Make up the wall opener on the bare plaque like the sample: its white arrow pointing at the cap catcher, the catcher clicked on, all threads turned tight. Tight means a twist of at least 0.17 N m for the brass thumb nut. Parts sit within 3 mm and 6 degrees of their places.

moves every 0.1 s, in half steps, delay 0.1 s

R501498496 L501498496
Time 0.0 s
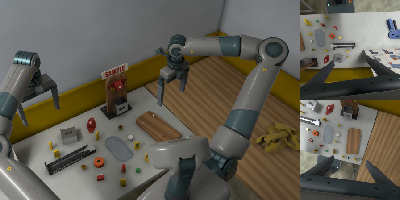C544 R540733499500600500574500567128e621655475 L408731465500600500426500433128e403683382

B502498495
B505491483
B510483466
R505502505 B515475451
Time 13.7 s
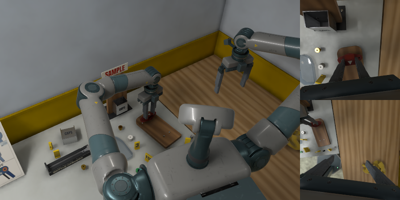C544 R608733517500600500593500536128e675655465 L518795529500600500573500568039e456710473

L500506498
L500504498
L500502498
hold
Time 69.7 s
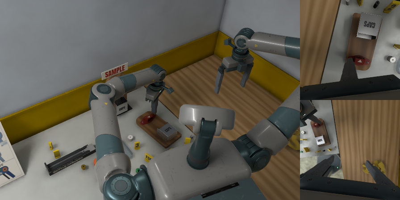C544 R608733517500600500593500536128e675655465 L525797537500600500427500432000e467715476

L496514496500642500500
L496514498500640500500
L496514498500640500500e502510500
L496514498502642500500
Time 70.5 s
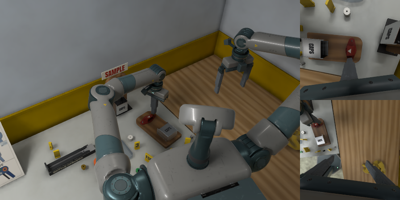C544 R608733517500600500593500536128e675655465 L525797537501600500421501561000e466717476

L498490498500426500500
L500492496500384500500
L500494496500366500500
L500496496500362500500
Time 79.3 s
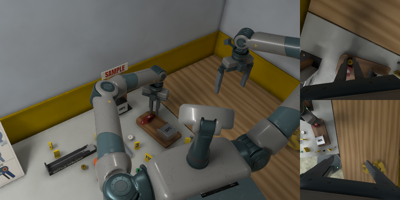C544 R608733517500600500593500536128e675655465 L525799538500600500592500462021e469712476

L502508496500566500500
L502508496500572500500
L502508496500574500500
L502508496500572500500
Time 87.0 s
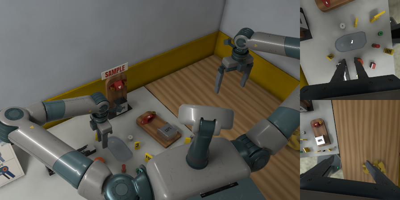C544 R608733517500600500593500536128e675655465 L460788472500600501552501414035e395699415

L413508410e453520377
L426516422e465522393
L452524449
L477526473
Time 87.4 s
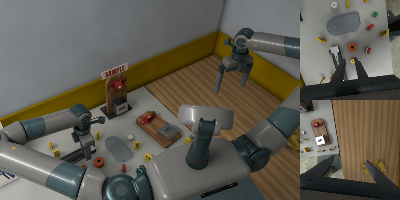C544 R608733517500600500593500536128e675655465 L444790456500600501552500415035e388703395

L493518491
hold
L500502498
hold
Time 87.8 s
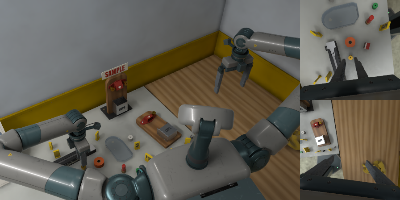C544 R608733517500600500593500536128e675655465 L443793455500600500552500415035e387705394

hold
hold
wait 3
L502498500
hold
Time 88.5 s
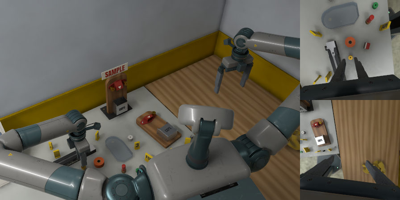C544 R608733517500600500593500536128e675655465 L443793455500600500552500415035e387705394

hold
hold
L502514498
L502530498
L502548496
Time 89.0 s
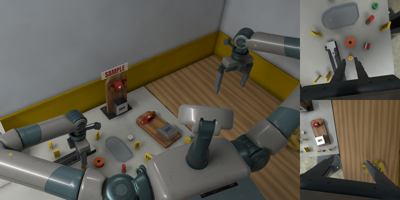C544 R608733517500600500593500536128e675655465 L443794455500600500552500415035e388706395

L502554496
L502546498
L502532498
L502516498
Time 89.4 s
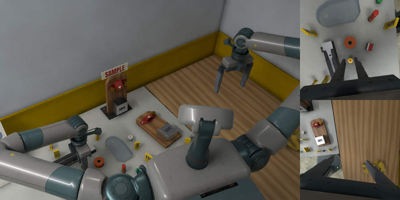C544 R608733517500600500593500536128e675655465 L443803455500600500552500415035e388710397

L500506498
hold
hold
hold
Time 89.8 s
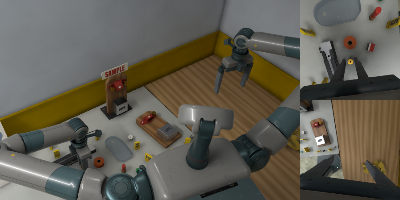C544 R608733517500600500593500536128e675655465 L443805455500600500552500415035e387711397

L502498498500500498466
hold
hold
hold
L500496498
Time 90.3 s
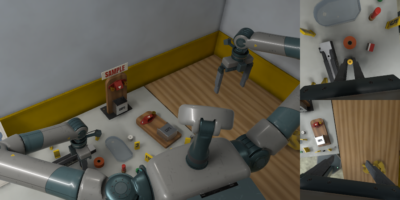C544 R608733517500600500593500536128e675655465 L443805455501600500552499415021e387711396

L500476498e502484500
L502450502e502470498
L514420514500498500500e505456509
L532404531500496500500e517448538
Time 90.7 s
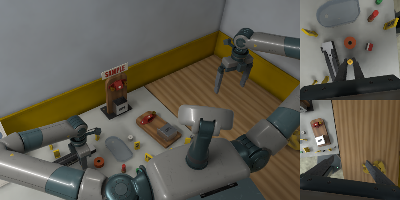C544 R608733517500600500593500536128e675655465 L444796456501600500553500415021e388707396

L555416554500490500500
L575442576500488500500
L589470588500484500500
L594488594500484500500e564476635
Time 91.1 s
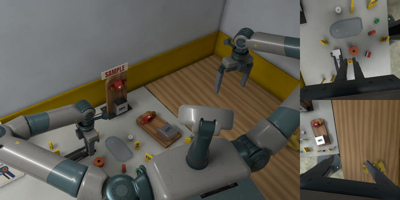C544 R608733517500600500593500536128e675655465 L455786467500600500558499418021e394699412

L594496596500484500500
L594496596502484500500
L594496594502484500500
L594498594502484500500
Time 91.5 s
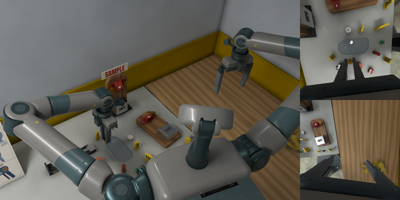C544 R608733517500600500593500536128e675655465 L474786486500600499567499426021e407697434

L594500594502484500500e587502603
L594498596502484500500e592500596
L594496596502484500500e595502590
L594498594502484500500e598508583
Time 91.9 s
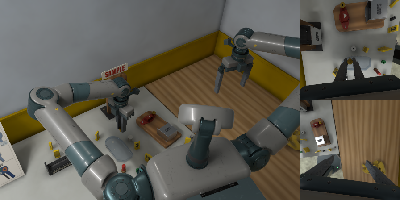C544 R608733517500600500593500536128e675655465 L489786501500600499573499432021e423697452

L592500594502484500500e600514577
L589502592504484500500e603520572
L582510585504486500500e596522561
L569520570504486500500
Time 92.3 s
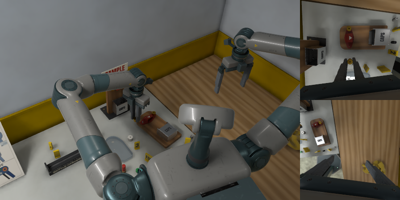C544 R608733517500600500593500536128e675655465 L507787519500600499580499440021e441699465

L543528543502490500500
L516528520502494500500
L500520504
hold
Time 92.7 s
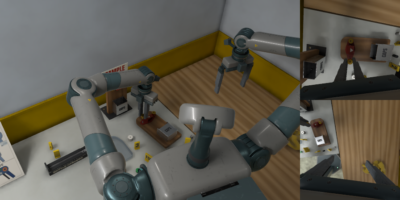C544 R608733517500600500593500536128e675655465 L511791524500600500582500443021e448703469

hold
hold
hold
L500504498
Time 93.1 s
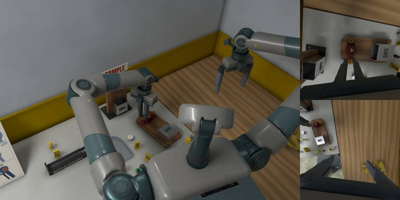C544 R608733517500600500593500536128e675655465 L511792524500600500582500443021e448703469

L500510498
L500516498500498500500
L500518498
L500516498
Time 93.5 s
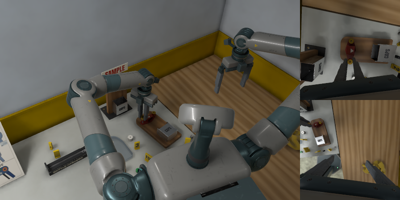C544 R608733517500600500593500536128e675655465 L511795524500600500582500443021e449705469

L500512496
hold
hold
L498498498
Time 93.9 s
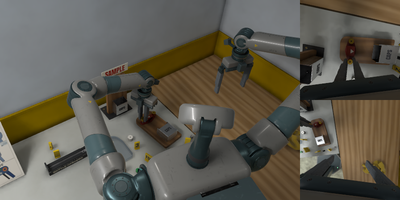C544 R608733517500600500593500536128e675655465 L511796524500600500582500443021e449706469

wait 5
L498498496
hold
hold
hold
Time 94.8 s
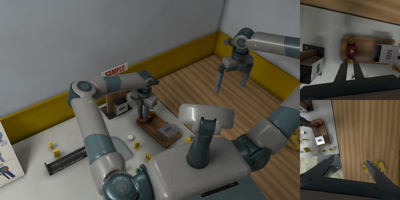C544 R608733517500600500593500536128e675655465 L510796524500600500582500443021e449706469

L500496496
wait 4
L500500498
L500504498502502500500
L500506498
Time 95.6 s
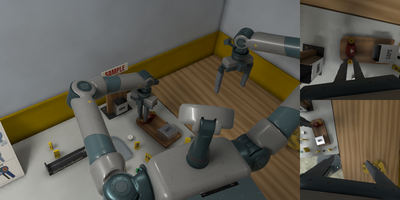C544 R608733517500600500593500536128e675655465 L511796524500600500582500443021e449706469

L498508498
L498508498
L498510498
hold
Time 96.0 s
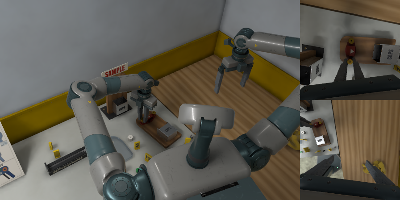C544 R608733517500600500593500536128e675655465 L511798524500600501582500443021e448707469

L500502498
hold
hold
L500502498500520500500
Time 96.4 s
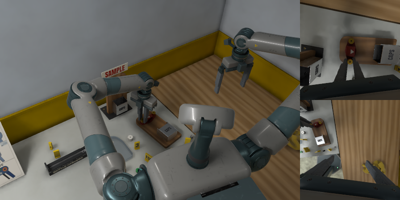C544 R608733517500600500593500536128e675655465 L511798524500600500582500443021e449707469

L500502498500542500500
L500502498500558500500
L500502498500560500500
L500502498500542500500
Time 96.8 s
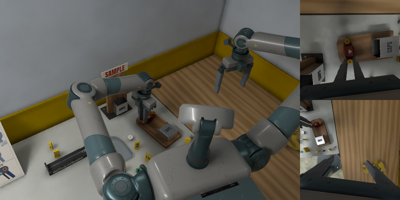C544 R608733517500600500593500536128e675655465 L511798524500600500559500420021e448708469

L500502498500522500510
L500502498500508500506
hold
hold
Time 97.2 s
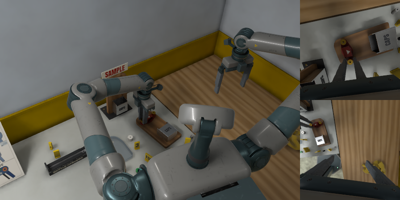C544 R608733517500600500593500536128e675655465 L511799524500600500554500416027e448709469

L500494496
L498480496
L498470496502492500500
L498472496502454500500
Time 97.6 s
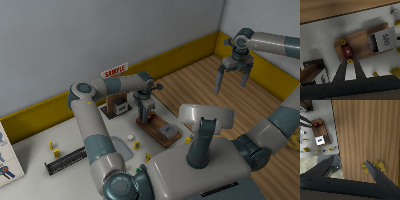C544 R608733517500600500593500536128e675655465 L510796524500600500555500417027e448707469

L498484496500412500500e504482500
L498494496500380498500e506484501
L498498498500370498500
L500498498500366500500
